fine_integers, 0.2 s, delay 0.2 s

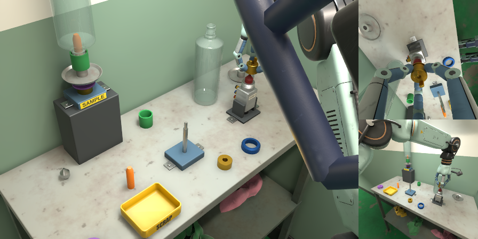R 409 -403 170, 0 0 -100, -48 88 0, 26, tips 0 -19 146, 19 11 146, -19 11 146. Base. Camera 31 428 705, 46 -62 -64, -79 -61 3
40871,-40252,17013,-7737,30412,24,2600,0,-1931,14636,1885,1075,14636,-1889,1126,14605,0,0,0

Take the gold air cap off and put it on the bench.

36530,-39177,16162,-6753,30636,7,1064,0,-330,13834,-116,-30,13534,14,-78,13503,-12,-19,1
